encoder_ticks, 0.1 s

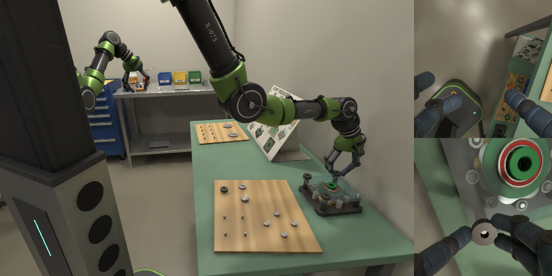R joints 47 21 65 -14 -55 -153, 446 -637 77, -4 10 -99, -36 93 11, 19, tips 0 -19 145, 12 17 147, -12 18 146. L joints 17 5 124 37 -97 127, 512 279 307, 18 3 -98, 66 -75 10, 57, tips 0 31 145, 12 -57 147, -12 -29 147. Torso joints 825. Base. Camera -345 -508 515, 82 40 -41, 42 -91 -3
2583,2288,2782,1883,1428,309,19,0,-19,145,12,17,147,-12,18,146,2243,2102,3457,2474,946,3491,57,0,31,145,12,-57,147,-12,-29,147,825,0,0,2048

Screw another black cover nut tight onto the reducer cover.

2560,2318,2737,1715,1304,700,4,0,-9,141,12,8,144,-12,9,144,2243,2102,3457,2474,946,3491,57,0,31,145,12,-57,147,-12,-30,147,825,0,0,2048
